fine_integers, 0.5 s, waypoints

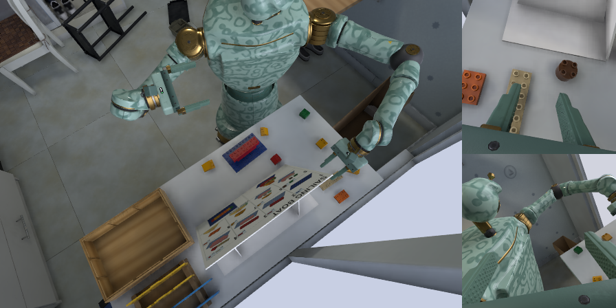R 428 -209 355, -26 96 -11, 94 22 -27, 110. L 652 201 55, 26 -54 -80, -90 -44 0, 46. Base. Camera 898 -127 942, -38 -2 -93, 11 99 -7
42771,-20877,35493,-12399,-12208,-7655,11000,65249,20089,5501,22911,-14323,7538,4554,0,0,0

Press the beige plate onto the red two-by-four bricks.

42794,-20930,35467,-12393,-12211,-7660,11000,67724,21488,4654,22794,-14456,7565,4554,0,5,-2
